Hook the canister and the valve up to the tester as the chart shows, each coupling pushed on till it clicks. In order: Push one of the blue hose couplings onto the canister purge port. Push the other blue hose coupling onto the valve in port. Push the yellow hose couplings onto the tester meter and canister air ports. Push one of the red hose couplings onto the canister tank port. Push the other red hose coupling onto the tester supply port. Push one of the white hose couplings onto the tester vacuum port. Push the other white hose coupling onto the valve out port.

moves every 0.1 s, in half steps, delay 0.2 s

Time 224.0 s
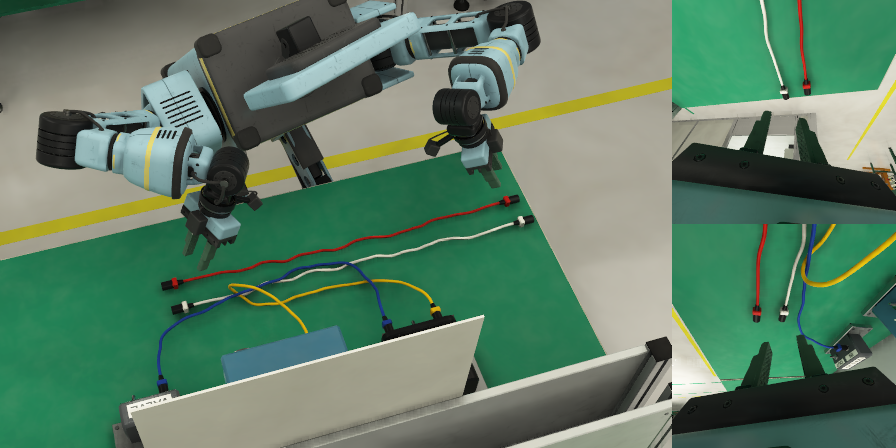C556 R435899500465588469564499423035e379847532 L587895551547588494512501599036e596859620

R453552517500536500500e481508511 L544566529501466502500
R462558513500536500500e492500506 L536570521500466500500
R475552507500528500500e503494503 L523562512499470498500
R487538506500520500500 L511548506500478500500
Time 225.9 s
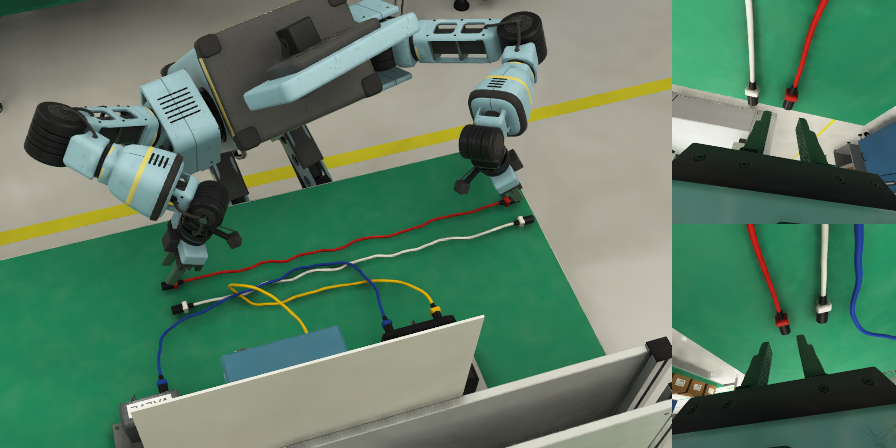C556 R420919505455588487529500404035e375848536 L599920559545588513471500596036e603871624

R500534500 L498536501
R500522500 L501524502
R500510500 L500512500
L500504500500502500500
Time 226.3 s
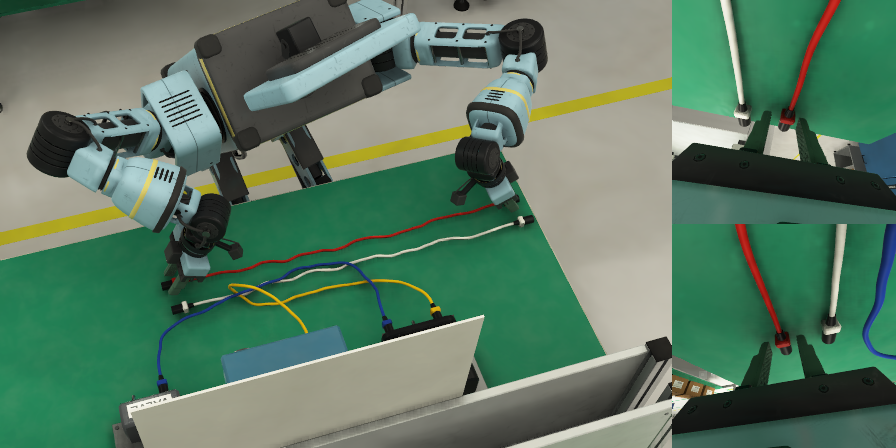C556 R420928504455589487529501404035e376850532 L599929560545588514471500596036e604875623

R500500500
R500500500500500500464 L500500500500500500464
hold
hold
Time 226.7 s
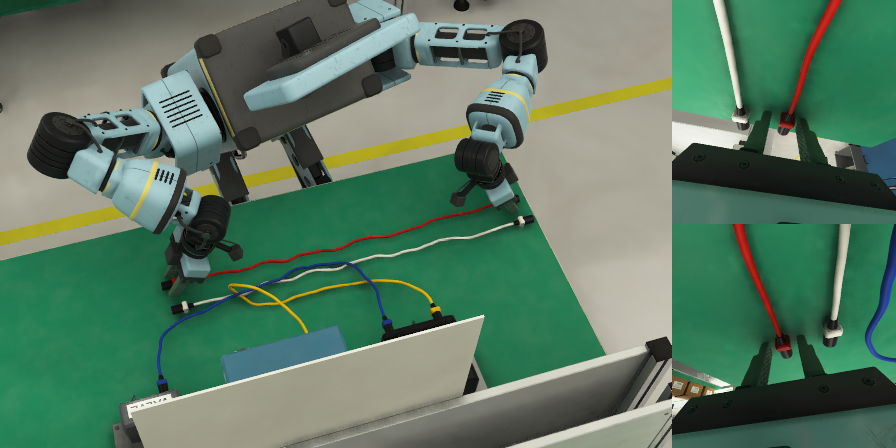C556 R420929504456589487529500404035e376850532 L599930560545588513472500596036e605876623

hold
hold
hold
R502478499500492500500 L497474497500508500500e495482504
R505456496500482500500 L494446492500516500500e493470508
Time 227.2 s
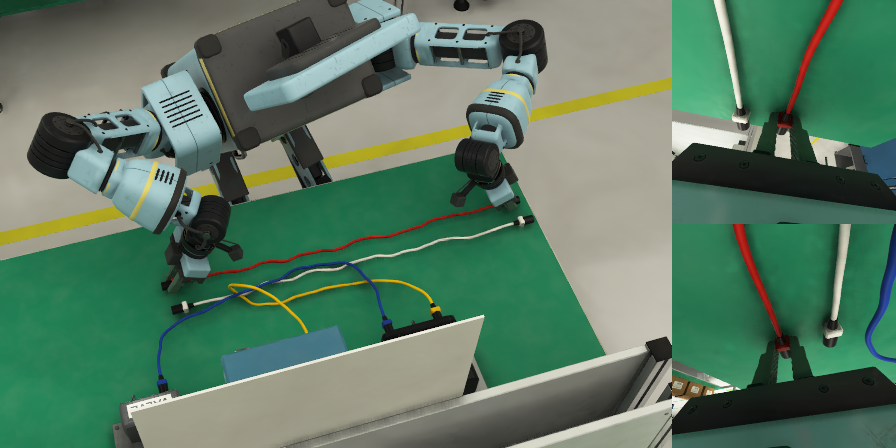C556 R420929504455589487529500404017e376850532 L599930560545588513472500596018e605876623

R508442494500474500500 L484428483500526500500
R515438489501468502500 L472426473500534500500
R524440485498464501500 L460432461500536500500
R531444482498464501500 L452442452500536500500
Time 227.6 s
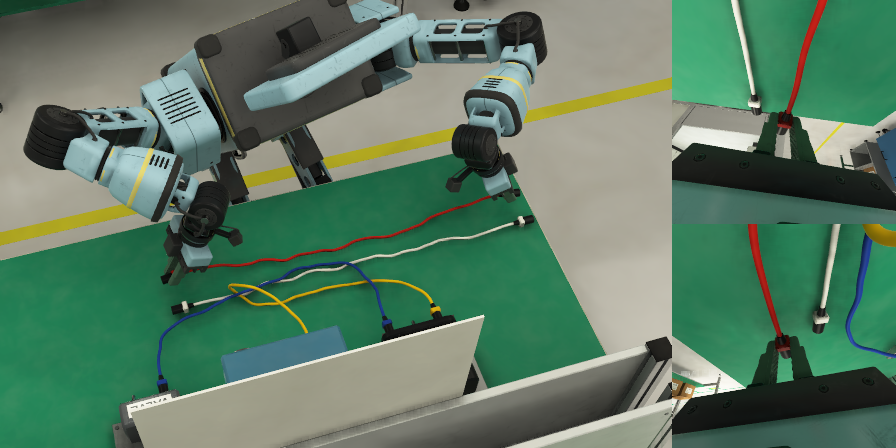C556 R422919503458589480544500410017e374849535 L596918557546588506487500599018e603871624

R540450477500464500500 L444456444500536500500
R548456474500464500500 L440466439500536500500e470476459
R553466472500462500500 L436474437500536500500e468476459
R557474472500462500500 L434480438500538500500
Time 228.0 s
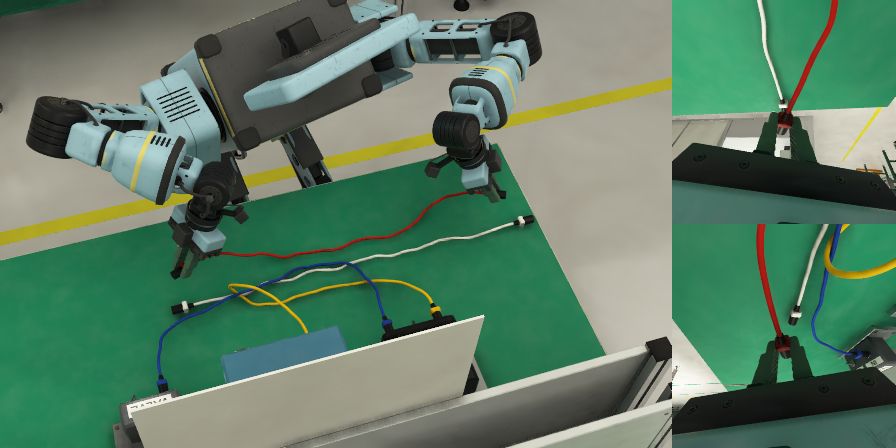C556 R430907499465588469567500426017e375845538 L585906546546588493515500599018e598865618

R559482471500464500500 L434488436500538500500
R562488467500464500500 L434494436498536501500
R562496467500464500500 L434496436498536501500
R563500469499464498500 L434500436500536500500
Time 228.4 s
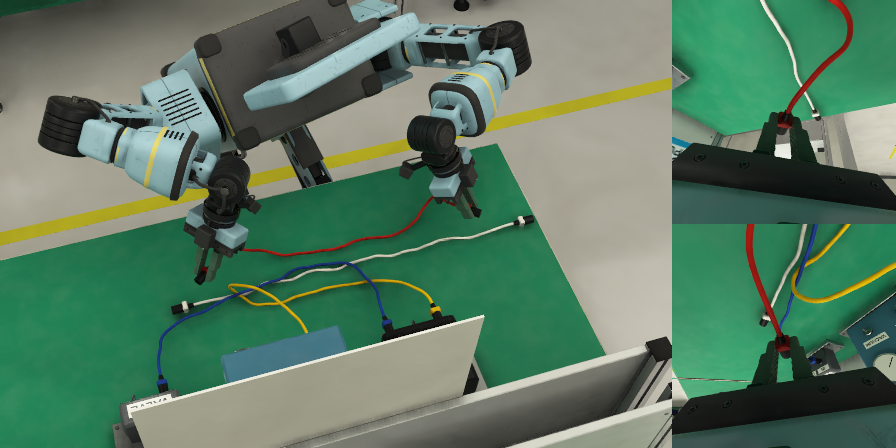C556 R443901492475588460585501448017e382842536 L570902532543588480542500591018e591861607

R563504469499462498500e524516470 L433504434500536500500
R562510467500462500500e520530458 L433508434500538500500
R559516466502464499500e521528460 L435512435500538500500
R558520467501464497500 L437518434498536501500
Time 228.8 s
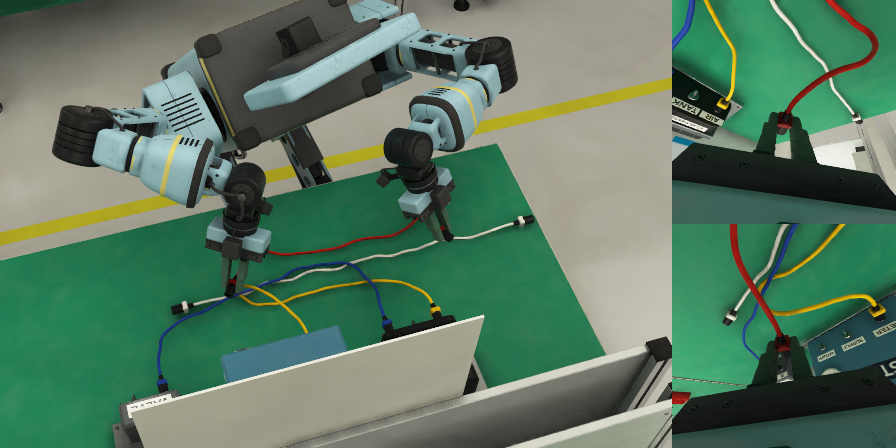C556 R457902485487588455597501474017e389842531 L555902517536588469566500575018e583862597

R556528468499462498500 L439524433498536501500
R551534468499462498500 L442532434500536500500
R543542469500464500500 L450540437500536500500
R533546472500466500500 L458548442500536500500
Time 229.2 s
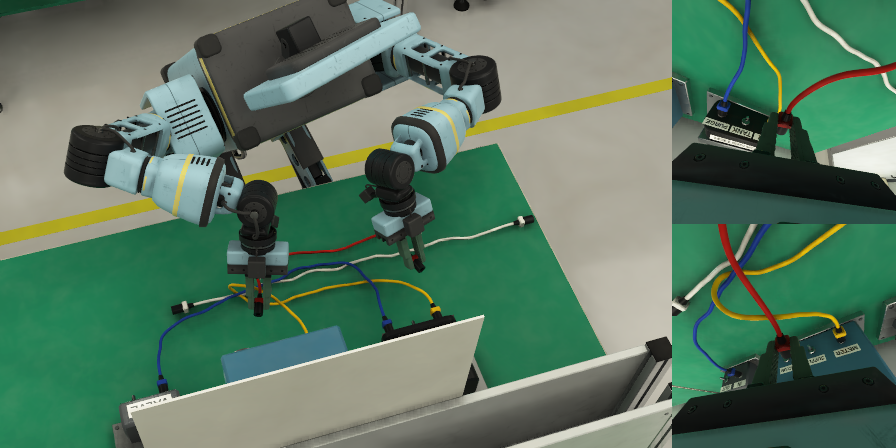C556 R470907478501588453600501503017e394847523 L541907503525588461584500554018e575866587

R523542479499472498500 L477548458498530501500
R511532486499480498500 L490540474498520501500
R505516496500488500500 L497522488500510500500
R502506499500496500500 L499506498500504500500
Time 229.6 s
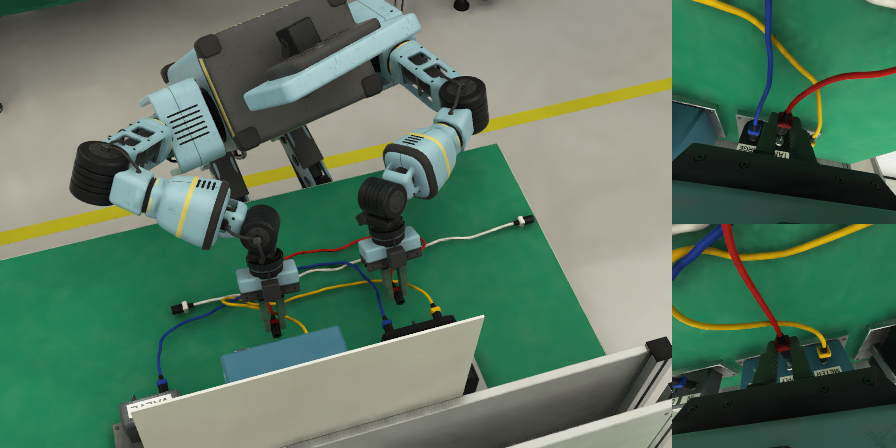C556 R476916472512588455597500526017e396853518 L534917491515588455595500532018e569874580

R500500500
hold
R499498498 L502500499
R499498487 L511500491
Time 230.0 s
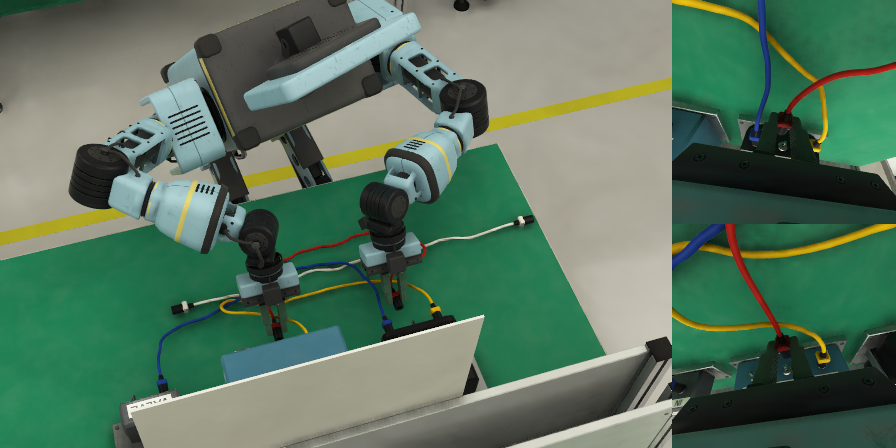C556 R476918472513588455596500529017e396854517 L534918491514588455596500529018e570876579

R496500476 L521498484
R496500471 L524498480
R498498470 L521498479500498500500
R502500475 L513498481
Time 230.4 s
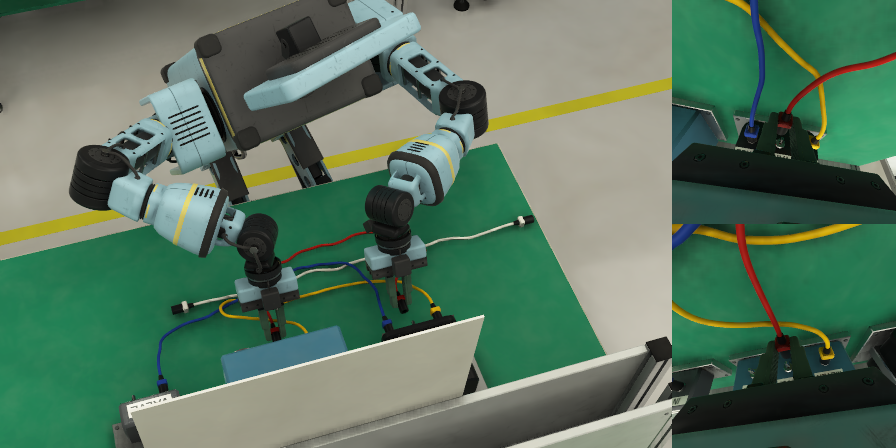C556 R476917468513588455596500529017e396855517 L537918488514588455596500529018e569876579

R504500480 L508500483
R504500485 L506500484
R505500487 L506500484
R504500489 L505500482
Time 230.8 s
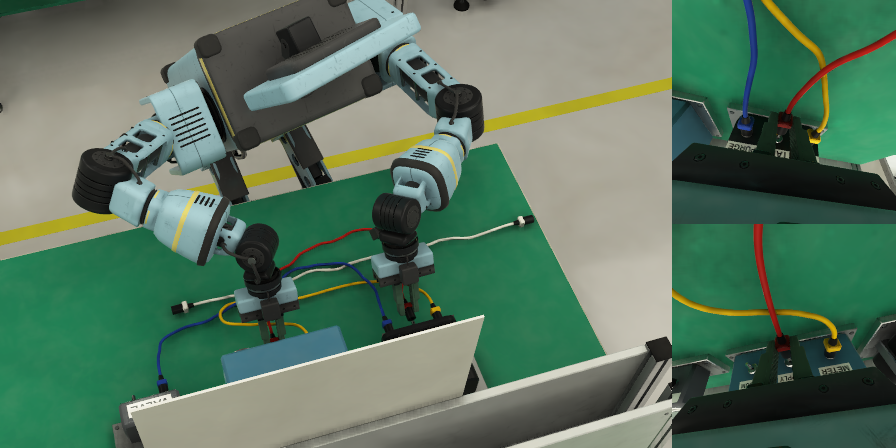C556 R476917463513588455596500529017e398856516 L540918484514588455595500530018e567877577

R503500492 L506500480
L510502478
L514502472497500499500
L515504471
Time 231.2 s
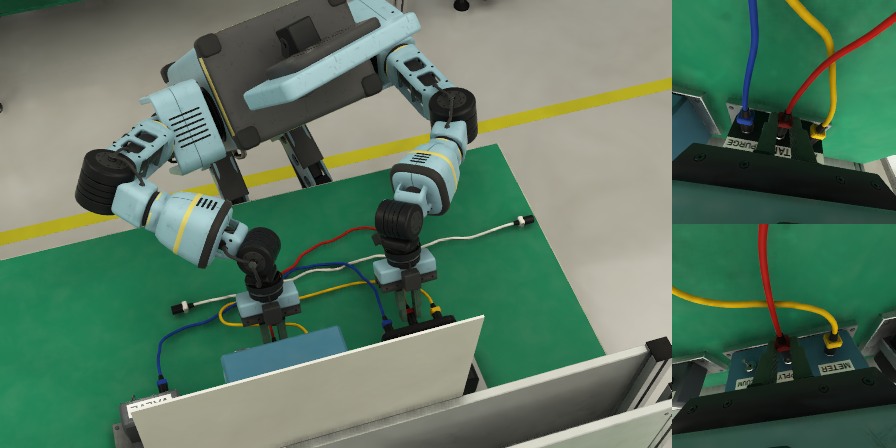C556 R477917461513588455596500529017e399856515 L540918481514588455596500530018e564878575

L517504470495500498500
L517504470
R501504493502500499500
hold
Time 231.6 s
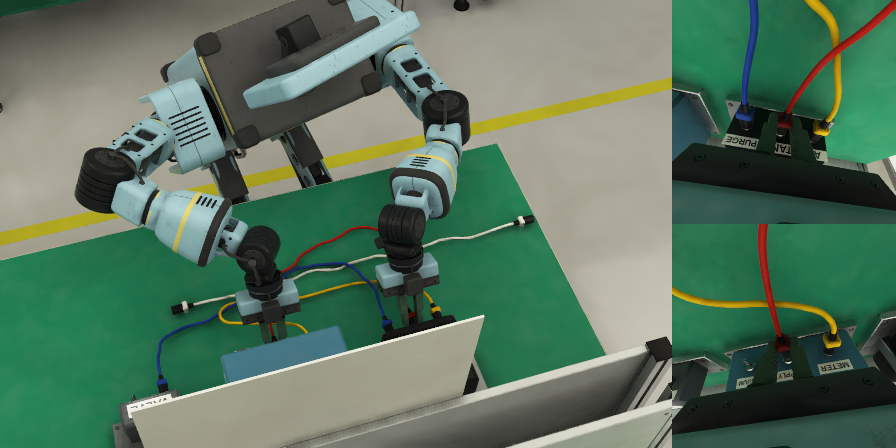C556 R477917462513588455596500529017e399856515 L541917478513589456596500529018e561879574

hold
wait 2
R502506495
R503508492
R503508492 L515504476
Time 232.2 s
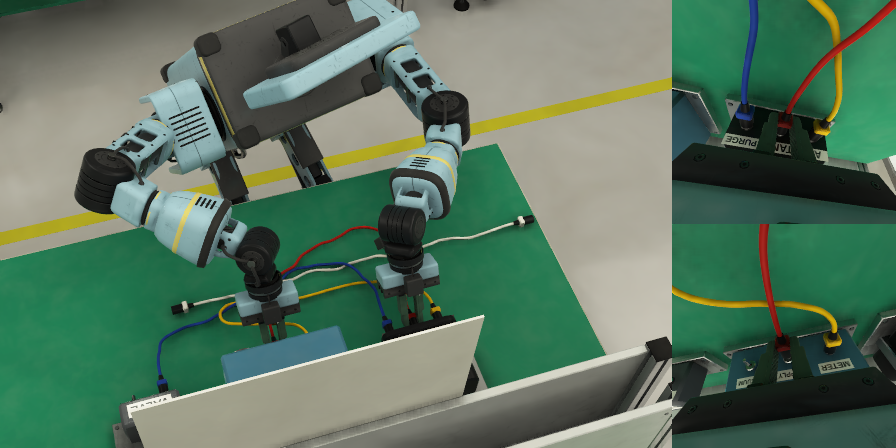C556 R477917462514588455596500529017e399856515 L541917478513589456596500529018e560879573

hold
hold
R503506488 L512504479
R506506480 L511504482
R507506473500500500500 L509504487
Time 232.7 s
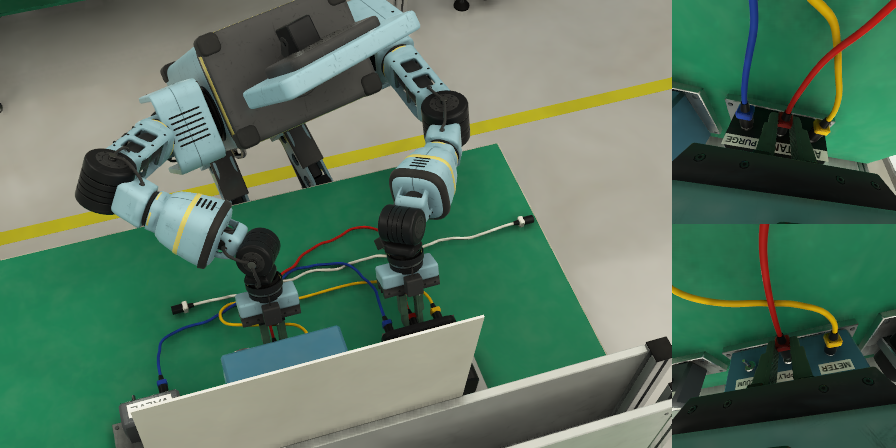C556 R477917461514588455596500529017e399857515 L541917478513589456596500529018e560879573

R508506465497500499500 L508504488
R507506466
R508506464 L507504490497498499500
R507506466495502498500
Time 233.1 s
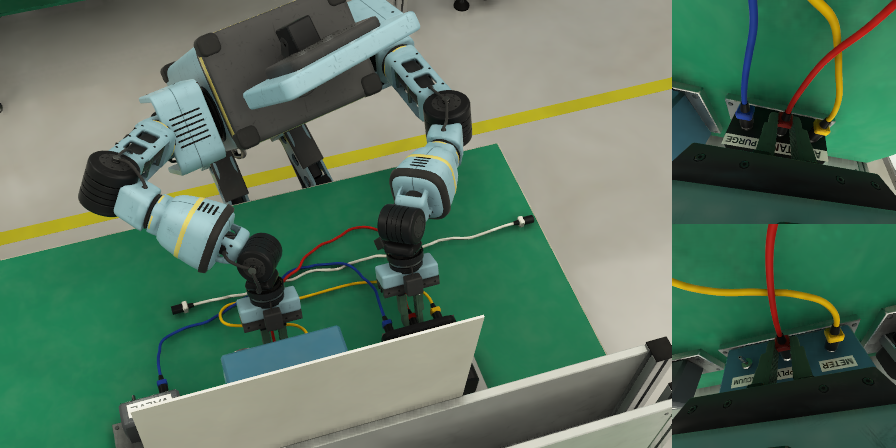C556 R478917458514588455596500529017e401857514 L541917478514588455596500529018e561879574

hold
L507502490
hold
R506506469
R503504483495502498500 L503502497500498500500
R500504496497502499500 L501500502
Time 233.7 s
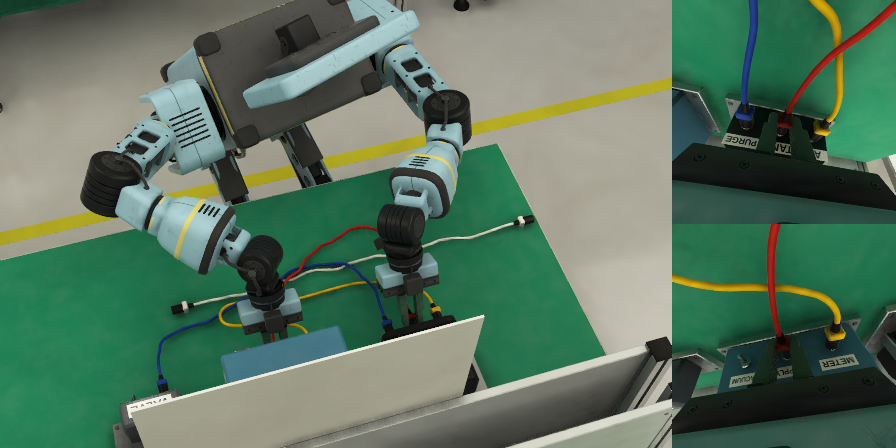C556 R478917457514589456596500529017e402857514 L541918478514588454596500529018e561879574

R499504498 L499500503
L501500502
R501502497
hold
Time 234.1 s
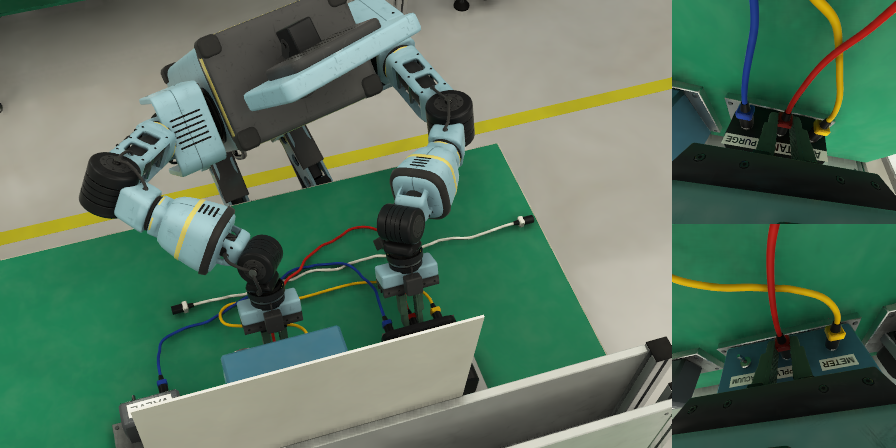C556 R478917457514588455596500529017e401857514 L541918478514588455596500530018e562879574

R501502497500500500518 L501500502503500501518
hold
R500502500 L501500502500500500500
hold
R499496503 L501496502
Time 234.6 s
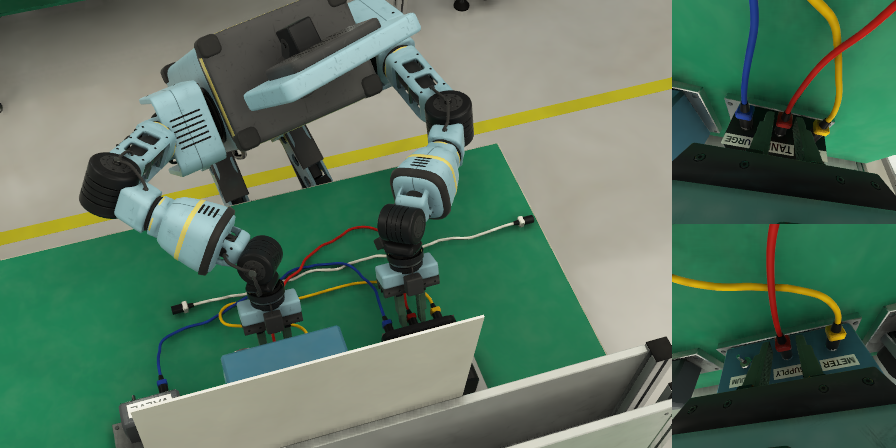C556 R478917457514589456596500529035e401857514 L541918478514588455596500529035e562879574

R493476510500502500500 L503476512
R488454517500504500500 L509452525500496500500
R479448522498516501500 L520446539500482500500
R473458523500530500500e490480518 L532452547500470500500
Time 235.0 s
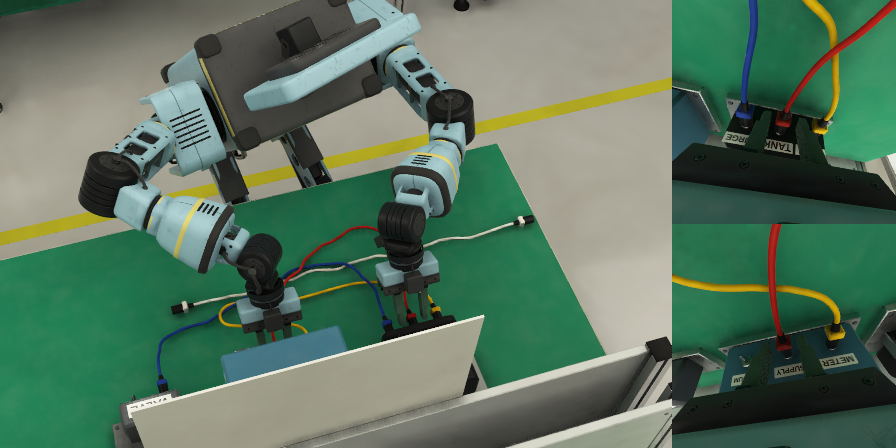C556 R477915458513589455596500529035e400856515 L541916479514588455596500529036e563877575

R467468524500534500500 L542464549500466500500e527464530
R462472524500536500500 L549472550500464500500
R459476525500536500500 L553478553500464500500
R457482526501536502500 L553482555500464500500
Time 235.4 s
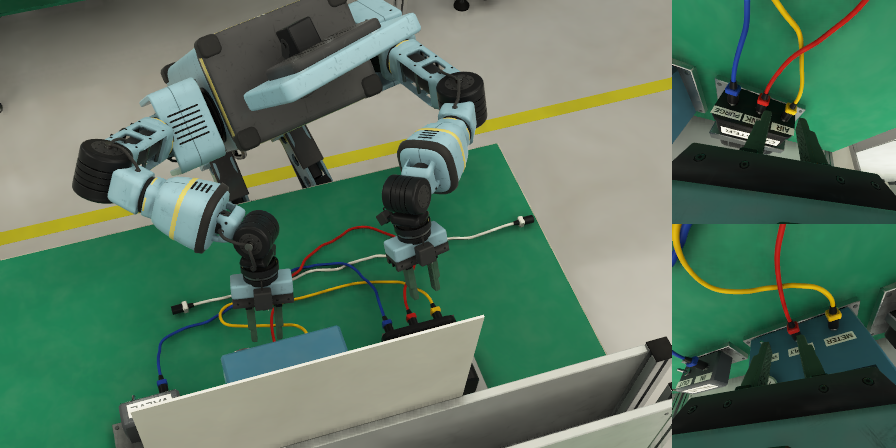C556 R472906463505588453599500511035e397851519 L548905489522588458588500547036e569870581

R455488527501536502500 L555488554502464499500
R453490528500534500500 L555492554502466499500
R453494528500534500500 L555494554500466500500
R453496528500536500500 L555496554500464500500
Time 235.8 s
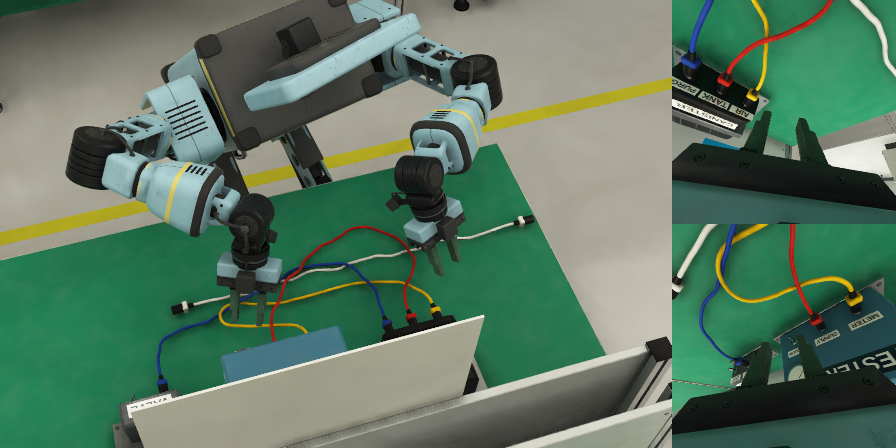C556 R462901469492588454598500483035e395847523 L560901501533588466572500569036e576865588

R453500528501536502500 L557500553500464500500
R453502528501536502500 L557500553500464500500
R452506526500536500500 L555502554500464500500e524490533
R453508528500534500500 L555506554502464499500
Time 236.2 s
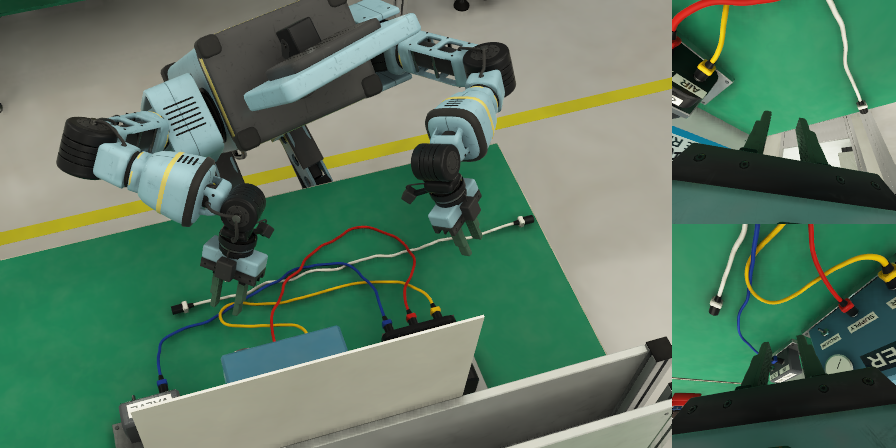C556 R452900476480588457590500457035e391845527 L573901513540588476551501586036e583864595

R453510528500534500500 L554508552502466499500
R453514528501536502500 L554510552500466500500
R455518527501536502500 L554512552500464500500
R459522525500534500500e480512500 L554516552500464500500
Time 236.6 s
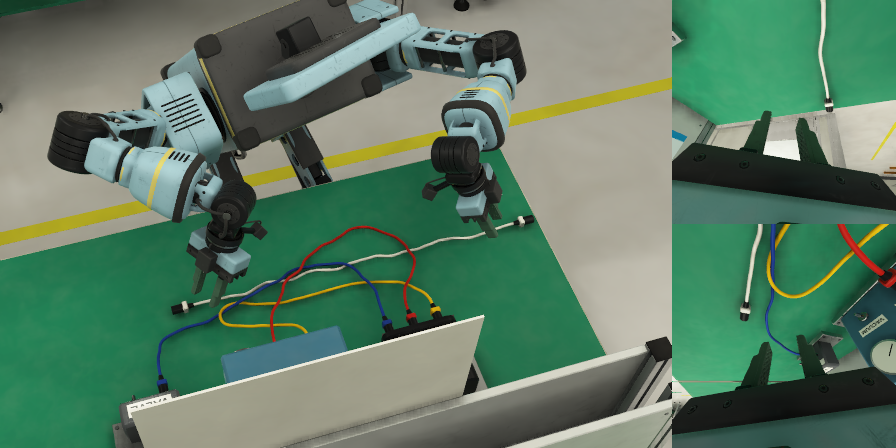C556 R441902482470588464575499434035e386845530 L585902525546588488525500597036e589863602

R460526523500534500500 L552524551500464500500
R463532521502536499500 L551528549500464500500
R472538519502536499500 L547538545502466499500
R479542516500534500500 L537546538502466499500
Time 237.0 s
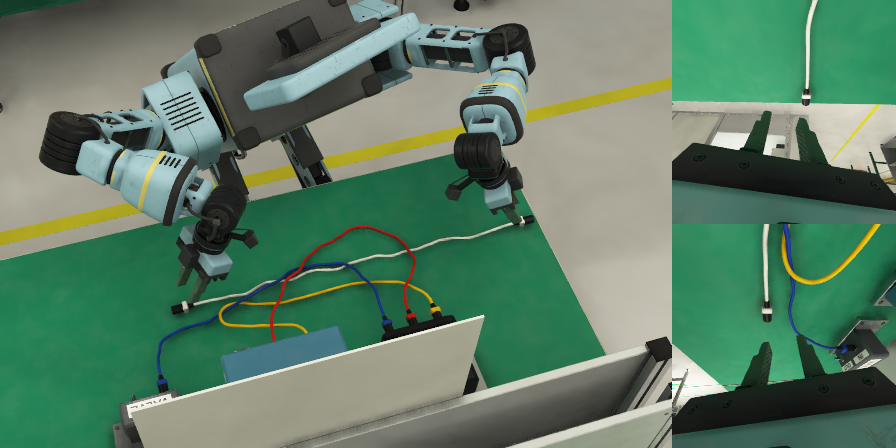C556 R431907487461588474555500416035e382847530 L597905536547588500498501600036e594865609

R489538509501528502500 L524544524500472500500
R495528504501520502500 L512536512500480500500
R498514501 L504520505
L500506500500498500500
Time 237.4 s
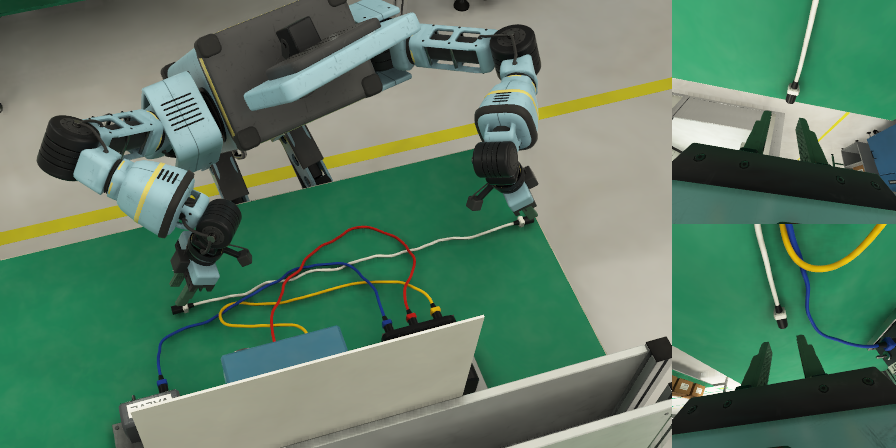C556 R427915491456588485532500405035e382849529 L605914545546588512473500596036e598870613

hold
hold
R500500500 L500500500
hold
